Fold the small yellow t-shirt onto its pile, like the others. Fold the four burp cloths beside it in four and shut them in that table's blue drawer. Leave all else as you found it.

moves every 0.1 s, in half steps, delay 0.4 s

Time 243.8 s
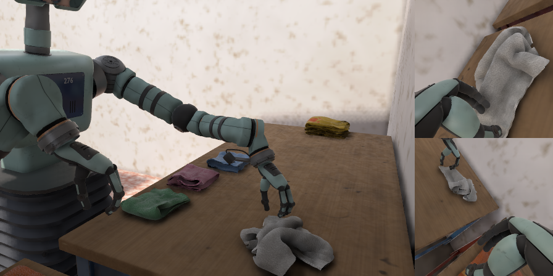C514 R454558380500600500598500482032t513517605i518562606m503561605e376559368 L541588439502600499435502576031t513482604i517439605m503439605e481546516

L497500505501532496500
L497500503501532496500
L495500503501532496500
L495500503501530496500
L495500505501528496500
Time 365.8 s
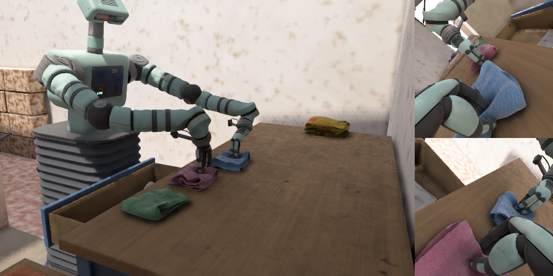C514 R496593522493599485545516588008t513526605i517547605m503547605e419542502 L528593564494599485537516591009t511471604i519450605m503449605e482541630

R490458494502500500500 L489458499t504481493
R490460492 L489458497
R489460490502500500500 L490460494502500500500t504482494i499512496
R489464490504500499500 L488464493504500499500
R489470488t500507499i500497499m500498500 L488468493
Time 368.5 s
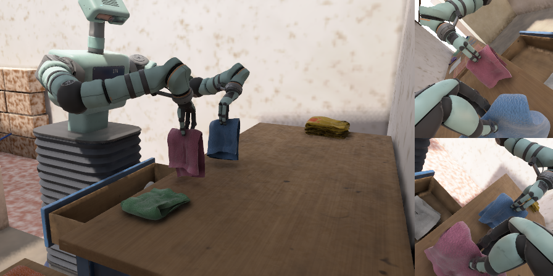C514 R481555507496600491545510589009t513526606i518547606m503548606e406525484 L514556555496600491538509592012t511474605i518450606m504450606e487533637

R440494474 L438492483500502500500t502492498i500505499m500503499
R440498476 L436498483
R439500478500498500500 L434500484t502492498i500504499
R437502479 L432502484502502501500
R435506479 L430502485
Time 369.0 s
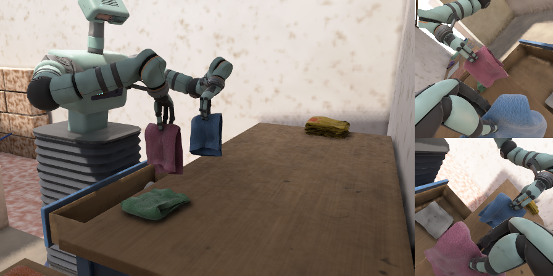C514 R465550499497600492544508590009t513526606i518547606m503548606e390522476 L497551549497600492539509592012t511474606i518450606m504450606e486534637

R435508481500498502500 L430504485t501493499
R437508481 L433506486
R440510482 L435506488500502500500
R442512484 L437508489
R449514486 L443508488
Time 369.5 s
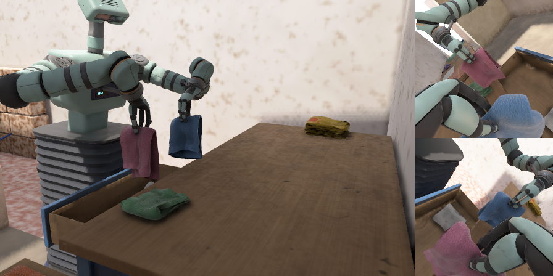C514 R447551492497600492543508590009t513526606i518547606m503548606e372520471 L478552543497600493540507591013t511475606i518449606m504450606e485536635

R453516487 L450512488
R457520486 L454516489
R464526487 L458522490
R466536488 L462530489
R468546489 L465540490
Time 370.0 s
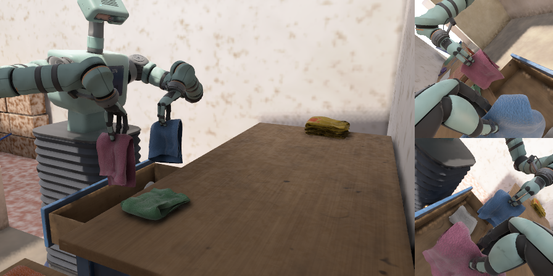C514 R433555487497600492542508590009t513526606i518547606m503548606e355516471 L462555540497600494540507591013t511475606i518450606m504450606e483539630

R470556489 L467546492
R473560490 L471552493
R478558493 L475550492
R482552494 L480544495
R489540497 L487534497
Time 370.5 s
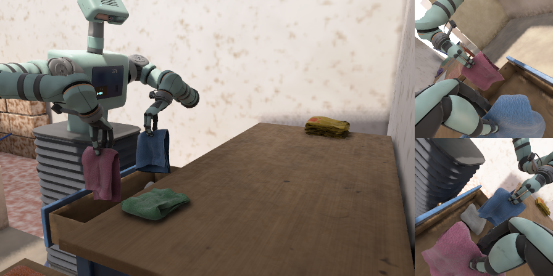C514 R423567482497600492542508590009t513526606i518547606m503548606e346514473 L450565535497600494540507591013t511475606i518450606m504450606e479544627

R492526500 L492524500
R494512501 L494510501
hold
hold
hold
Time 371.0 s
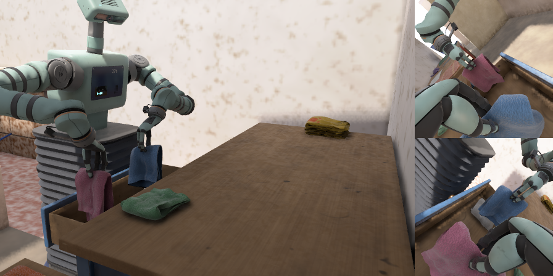C514 R418581480496600493542508590009t513526606i518547606m503548606e342521474 L445578533497600494540507591013t511475606i518450606m504450606e474552626

hold
L500498502
R501494504 L501498504
hold
hold
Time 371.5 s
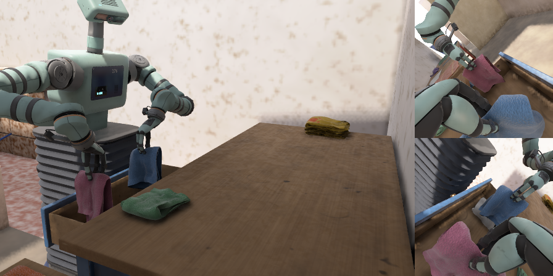C514 R417583480496600492542509590009t513526606i518547606m503548606e342522474 L444579533497600493540507591013t511475606i518450606m504450606e473553626

hold
hold
hold
hold
hold
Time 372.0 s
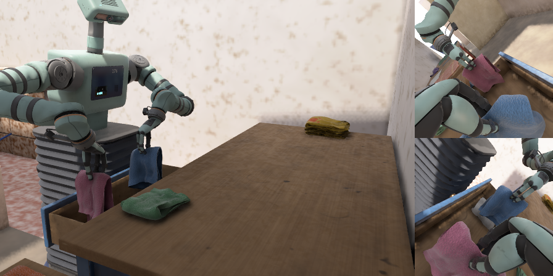C514 R418582480496600492542509590009t513526606i518547606m503548606e342522474 L445579533497600493540507591013t511475606i518450606m504450606e473554626

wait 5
R498506500 L498504500
R498518499 L498512499
R496526499 L497520497
R496532499 L497526497
R498534499 L498528499
R498534500 L499528502
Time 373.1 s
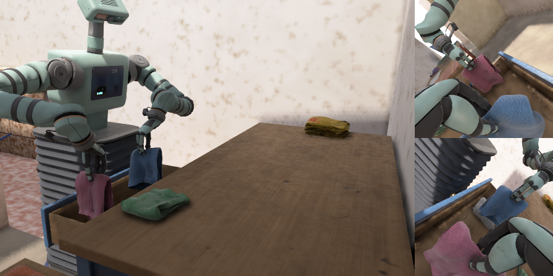C514 R418584480496600492542509590009t513526606i518547606m503548606e342523474 L445580533497600493541507591013t511475606i518450606m504450606e473554626

R500536506 L500532506
R502534510 L502534510
R506528515 L504530516
R508524523 L507524521
R512518530498500500500 L511518528
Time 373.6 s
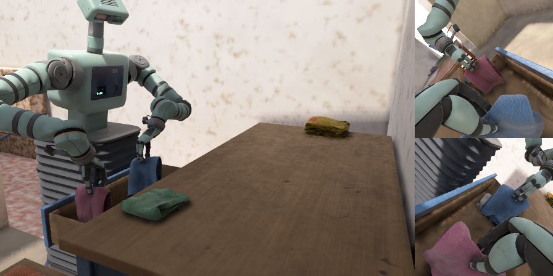C514 R417594479496600492542508590009t513526606i518547606m503548606e343529475 L444588532497600493541507591013t511475606i518450606m504450606e470558626

R515514533496500501500 L515516535
R513516536496500501500 L515516535
R513516534 L512518532e497516530
R512520530498500500500 L512520530
R511524526496500501500 L511524528
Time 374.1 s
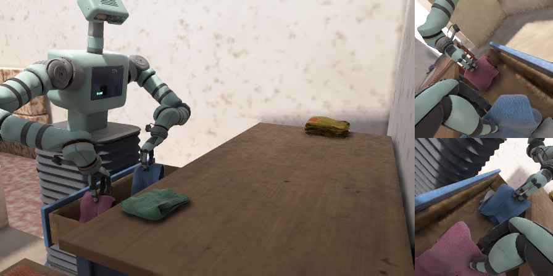C514 R420602484496600491542510590009t513526606i518547606m503548606e345536476 L447596537497600493540507591013t511475606i518450606m504450606e469562632

R511526528 L511526526498500500500
R511524528496500501500 L509526527
R509524527 L509526529498500500500
R511524526496500501500 L511526526
R511526526 L511526526498500500500
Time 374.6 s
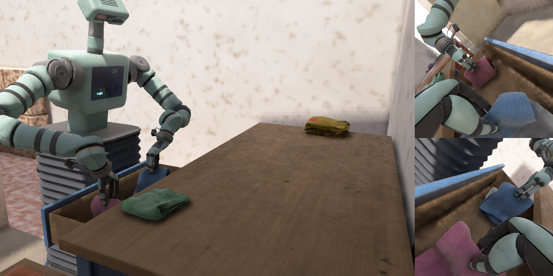C514 R423609492495599489542513590009t513526606i518547606m503548606e348542478 L451603545497600493540508591013t511475606i518450606m504450606e469566640

R511526526498500500500 L511526526
R509524527496500501500 L511524526
R509524527 L511524526498500500500
R511524528496500501500 L511524526
R511524526496500501500 L511524526498500500500
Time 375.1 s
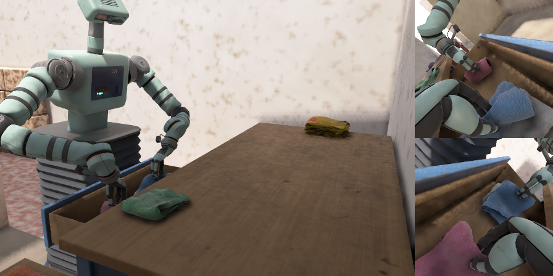C514 R427617499493599486542515590009t513526606i518547606m503547606e352549480 L454611552496600491540510591013t511475606i518450606m504450606e467569648

R508522525496500501500 L510520524
R508518523496500501500 L508516523498500500500
R506512517 L504512517
R505508511498500500500 L505508513
R502504508
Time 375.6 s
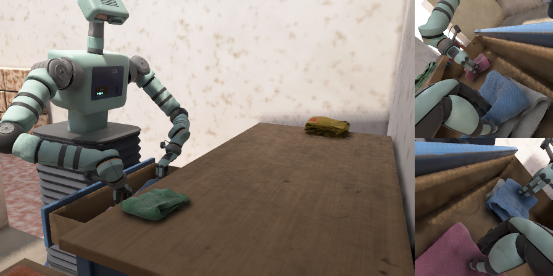C514 R430625506492598483542519589009t513526606i518547606m503547606e357556483 L457619559496599490540511591013t511475606i518450606m504450606e465571655

hold
L499498502
hold
hold
hold
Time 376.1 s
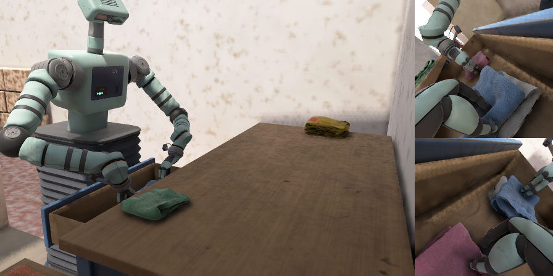C514 R431628509491598481541521589009t512526606i518547606m503548606e359559485 L458621562495599489540512591013t511475606i518450606m504450606e464572659

Rt500504499i499499500m501499499 Lt501494498i499503499m500501499
Rt500498499i500506501m500506500 Lt501501499i500496500m499495500
Rt500491499i500514500m500514499 Lt501509498i500488499m500488499
Rt500489499i500516499m500514499 Lt501511499i500487499m500487499
Rt500488499m500513499 Lt501511499i500488499m500489499
Rt501491499m500506499 Lt501506500i500494500m500494500
Rt501493499 Lt500502500i500498500m500498500
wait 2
Rt500500501
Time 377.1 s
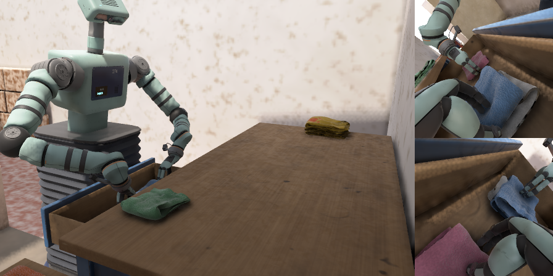C514 R431628509491598481541521589029t512518605i518560606m503561605e359559485 L458621562495599489540512591031t512483605i518439606m504439605e464572659

Rt500503501m500500501
hold
R501496504 L499496504
R502492508501500498500 L501494506
R503490514505500497500t499502500 L504490509
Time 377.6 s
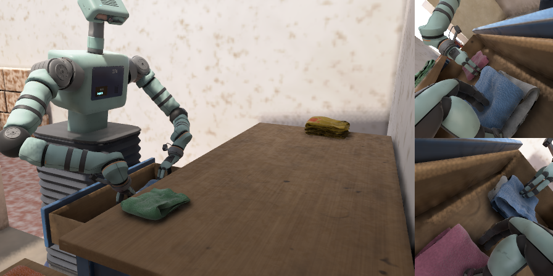C514 R431628509491598481541521589041t513511604i518564605m503565605e359559485 L458621562495599489540512591039t513486605i518435606m504435605e464572659

R506490517507500496500t499501500 L504488516502500500500
R507488521507500496500 L504488517504500499500
R507488521507500496500 L506488517504500499500
R507488519509500496500 L506486515503500497500
R506486517511500495500 L505484513505500497500
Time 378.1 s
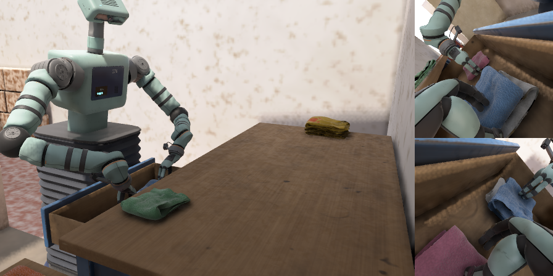C514 R432627511493598484542518589038t513514605i518564605m503565606e359559485 L459620563496599489540512591039t513486605i518435606m504435605e464571660

R506486515509500496500 L503486512506500499500
R503488512507500496500e500508506 L502488508504500499500
R502484508506500499500e499504502 L501484506
R500470502504500499500 L499474504504500499500
R498454499503500497500 L499460502506500499500
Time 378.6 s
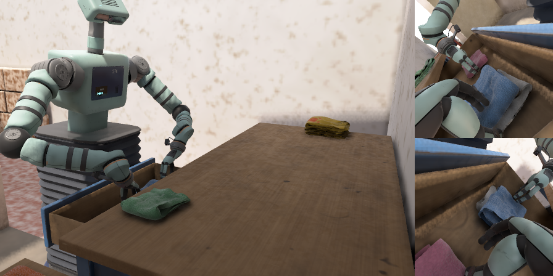C514 R434625515496600491542509590038t512514605i518564605m503565606e359560486 L461618567498600493540507591039t513486605i518435606m504435605e467569662

R497440497503500497500 L500446500505500497500e519478493
R499432494506500499500 L498438500503500497500
R498434492506500499500 L498436500504500499500
R497438488504500499500 L499436502
R496440483504500499500 L499436504
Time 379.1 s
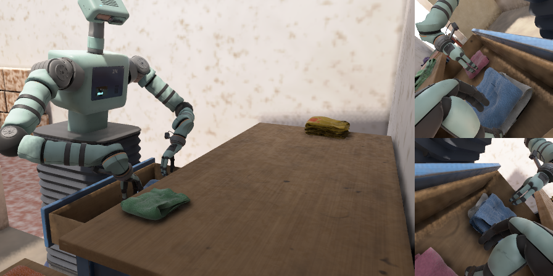C514 R435617517499600497542503591038t512514605i518564605m503565606e358558485 L461610568499600498540502591039t513486605i518435606m504435605e470565662

R494442477506500499500 L502436508
R494442468505502497500 L504436509
R493444463503502497500 L505440511
R491448455504502499500 L504448509
R492452452504502499500 L504456509
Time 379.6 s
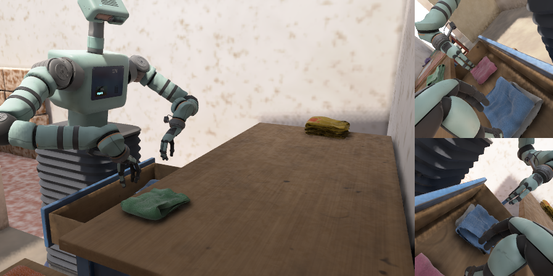C514 R434599513501600501542498591038t512514605i518564605m503565606e356548479 L461593569500600500540500592039t513486605i518435606m504435605e477557661

R493458454502502500500 L504466507
R492466461502502500500 L501478506
R494474468 L499490504
R495484481500502500500
hold
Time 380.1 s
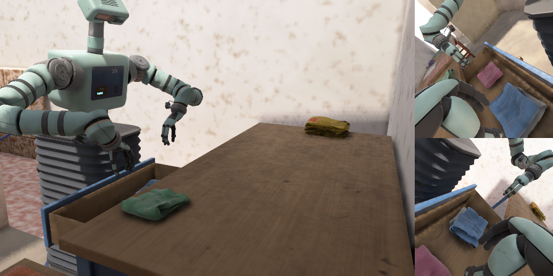C514 R433586501503600505544494590038t512514605i518564605m503565606e351537475 L463579571500600500540500592039t513486605i518435606m504435605e482547663

hold
hold
R505490488500500498500
R512482472500502498500
R516478459501504496500
R522476449500506494500
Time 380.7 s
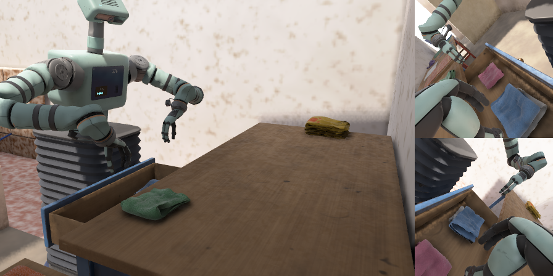C514 R431581495503600506545493589038t512514605i518564605m503565606e350533474 L463577571500600500540500592039t513486605i518435606m504435605e483546663

R523478445500506494500
R526482446501504496500
R528486448499504494500
R528488448499506494500
R527492446499506494500
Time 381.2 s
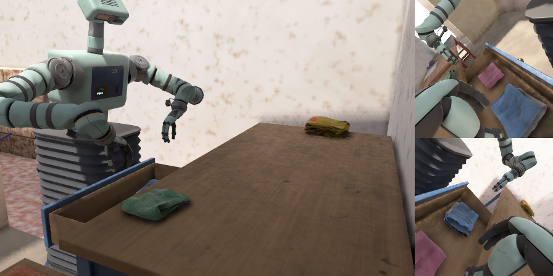C514 R435577486507600507548491587038t512514605i518564605m503565606e352532474 L463578571500600500540500592039t513486605i518435606m504435605e483546663

R529498443498506492500
R531504443498506492500
R531506443498506492500
R531510445496506493500
R533514450496506493500
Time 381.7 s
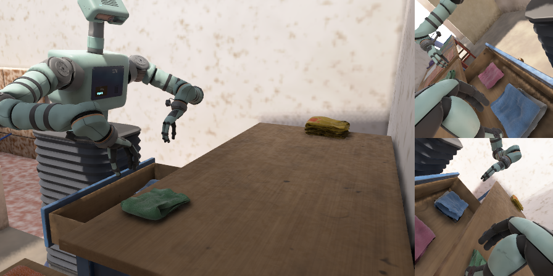C514 R443574470512599507551487585038t512514605i518564605m503565606e362534473 L463578571500600500540500592039t513486605i518435606m504435605e483546663

R532516465
R530518480498502499500
R524518490
R515518494
R506508500
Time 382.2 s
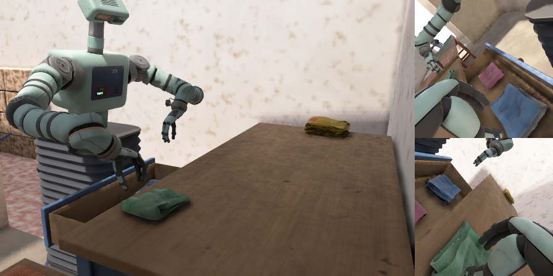C514 R452578454520598506554484582038t512514605i518564605m503565606e377536475 L463578571500600500540500592039t513486605i518435606m504435605e483546663

R500498502
hold
hold
hold
hold
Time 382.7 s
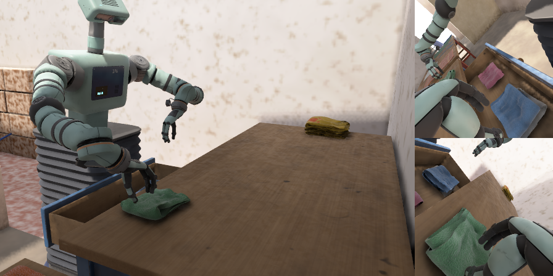C514 R458583450520598506555484582038t512514605i518564605m503565606e389536478 L463578571500600500540500592039t513486605i518435606m504435605e483546663

R498506500498502499500
R498516499497502497500
R500522498
R500522498
R498522500
R499520504
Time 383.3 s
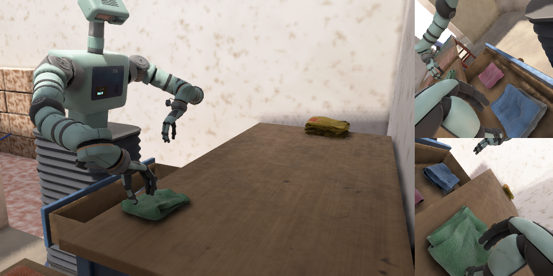C514 R458585449521598504555485582038t512514605i518564605m503565606e389537478 L463578571500600500540500592039t513486605i518435606m504435605e483546663

R499514504
R497512505
R497508505
R497504505
R499504504m501500499
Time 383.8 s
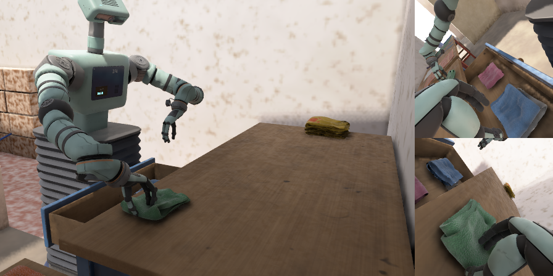C514 R459592448522598504555484582038t512514605i518564605m503565606e394538481 L463578571500600500540500592039t513486605i518435606m504435605e483546663

hold
hold
R497502503
Rt500503500i500498501m500498501
Rt500509500i500492500m500493501
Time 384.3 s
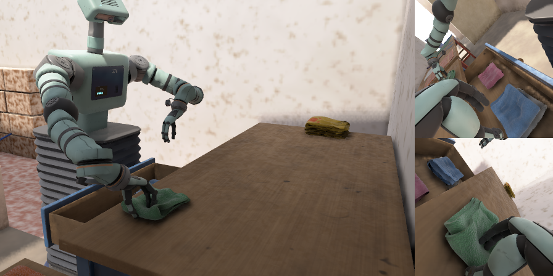C514 R459593448522597504555484582038t512514605i518564605m503565605e397537482 L463577571500600500540500592039t513486605i518435606m504435605e483546663

Rt500512500i500488500m500489501
Rt500512500i500487500m500488500
Rt500511500i500500499m500487500
Rt502516495i499487496m500493497
Rt504531486i499475491m500488495
Rt506539477i499468487m500484492
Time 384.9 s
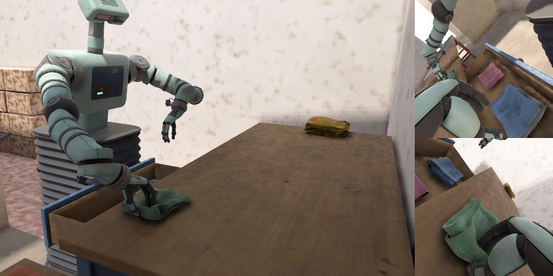C514 R459593449522597504555484582026t512521605i518560606m504559606e397537482 L463577571500600500540500592039t513486605i518435606m504435605e483546663

Rt506535479m500486494
hold
hold
Rt507534479m502487494
Ri500473487
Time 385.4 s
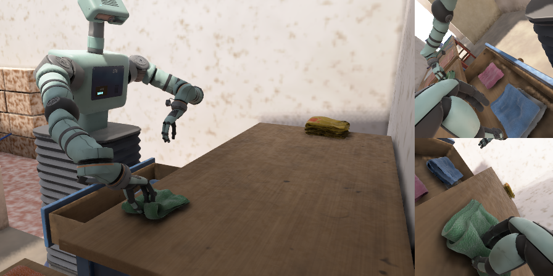C514 R459593448523597504555483582010t512530603i519554605m503553605e397537482 L463578571500600500540500592039t513486605i518435606m504435605e483546663

Rm501486494
Rt507534479
hold
hold
Rt507534480i500473488
hold
